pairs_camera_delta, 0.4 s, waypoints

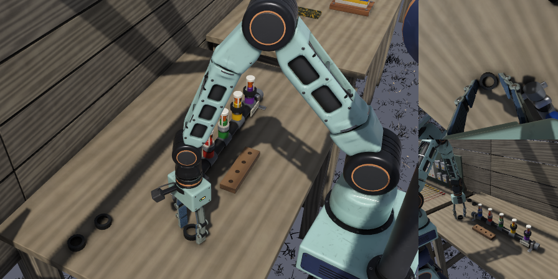R -46 230 1233, 1 76 65, -67 -48 57, 59. Base. Camera 1004, -1 -76 -65

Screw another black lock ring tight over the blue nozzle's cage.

position x=+1 y=+0 z=+0 grip=-19 | base forward=+0 left=+0 turn_left=+0.0
